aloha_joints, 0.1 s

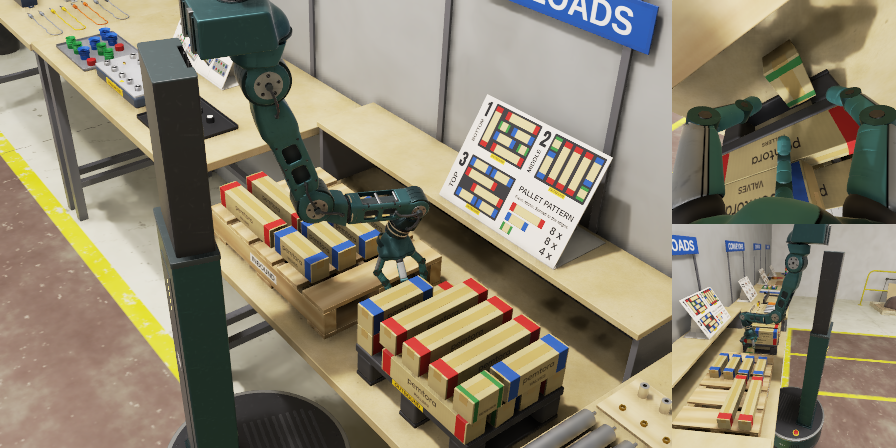R joints 2 11 74 9 -108 45, 407 -41 136, 9 -31 -95, 72 -63 28, 77, tips 0 -39 152, 54 31 153, -34 19 152. Torso joints 767. Base. Camera -315 -1627 1520, 27 78 -56, 95 -33 -1
[0.039, 0.191, 1.291, 0.163, -1.892, 0.786, 0.52, 0.000, -0.039, 0.152, 0.054, 0.031, 0.153, -0.034, 0.019, 0.152, 0.767, 0.000, 0.000, 0.000]

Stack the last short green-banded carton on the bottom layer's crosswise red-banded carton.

[0.040, 0.199, 1.255, 0.161, -1.866, 0.781, 0.52, 0.000, -0.039, 0.152, 0.055, 0.032, 0.153, -0.034, 0.019, 0.152, 0.767, 0.000, 0.000, -0.001]
